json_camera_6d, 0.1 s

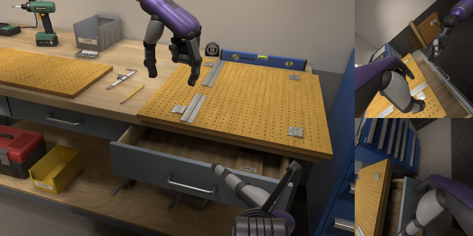R 178 195 830, -27 -27 92, 70 60 38, 168, tips 26 -19 216, 32 182 218, 7 183 219, -22 184 213, -49 181 180. L -15 -133 939, -6 85 53, -94 -23 26, 66, tips 26 -19 218, 26 -145 220, 11 -76 130, -17 -70 116, -38 -68 104. Camera 1400, 4 -85 -52
{"right": {"position": [0.178, 0.195, 0.830], "rotation": [0.661, -0.750, -0.028, 0.701, 0.604, 0.380], "gripper": 0.168, "thumb": [0.026, -0.019, 0.216], "index": [0.032, 0.182, 0.218], "middle": [0.007, 0.183, 0.219], "ring": [-0.022, 0.184, 0.213], "little": [-0.049, 0.181, 0.180]}, "left": {"position": [-0.015, -0.133, 0.939], "rotation": [-0.337, 0.483, -0.808, -0.940, -0.227, 0.257], "gripper": 0.066, "thumb": [0.026, -0.019, 0.218], "index": [0.026, -0.145, 0.220], "middle": [0.011, -0.076, 0.130], "ring": [-0.017, -0.070, 0.116], "little": [-0.038, -0.068, 0.104]}}

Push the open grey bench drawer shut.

{"right": {"position": [0.190, 0.169, 0.878], "rotation": [0.584, -0.790, -0.186, 0.775, 0.475, 0.418], "gripper": 0.168, "thumb": [0.026, -0.018, 0.216], "index": [0.042, 0.183, 0.218], "middle": [0.007, 0.183, 0.219], "ring": [-0.022, 0.184, 0.213], "little": [-0.049, 0.181, 0.180]}, "left": {"position": [-0.015, -0.132, 0.939], "rotation": [-0.338, 0.481, -0.809, -0.939, -0.228, 0.256], "gripper": 0.066, "thumb": [0.026, -0.019, 0.218], "index": [0.026, -0.145, 0.220], "middle": [0.011, -0.076, 0.130], "ring": [-0.017, -0.071, 0.116], "little": [-0.037, -0.068, 0.104]}}
